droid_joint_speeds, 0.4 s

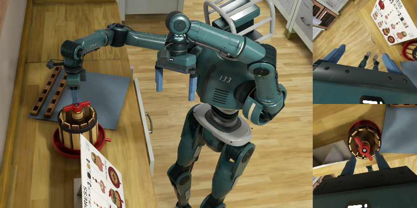R joints 105 35 -86 60 -86 107 59, 572 -287 1226, 0 0 -100, -55 -83 0, 55. L joints 153 3 -128 53 -46 111 -139, 459 126 1473, 18 30 -94, 20 -94 -26, 110. Torso joints 502. Base. Camera 1128 751 2239, -51 -54 -67, -76 64 7

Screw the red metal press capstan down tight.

[0.26, 0.02, -0.27, -0.15, 0.20, 0.03, 1.28, 0.50, 0.00, 0.00, 0.00, 0.00, 0.00, 0.00, 0.00, 0.00, 0.000, 0.000, 0.000, 0.000]
